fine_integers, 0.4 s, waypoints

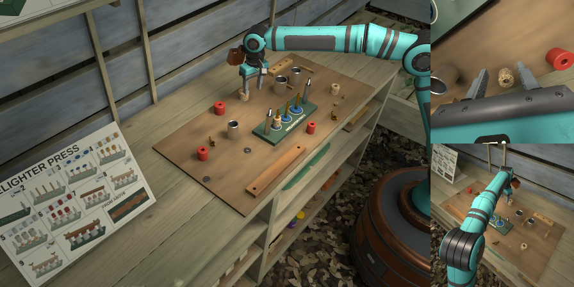R 897 78 102, 0 0 -100, 54 84 0, 57. Camera 514 1213 960, 31 -64 -70, -90 -44 0
89689,7821,10170,-8854,-30085,-24,5699

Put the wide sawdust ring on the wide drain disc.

94598,4299,7931,-6691,-30676,97,5699
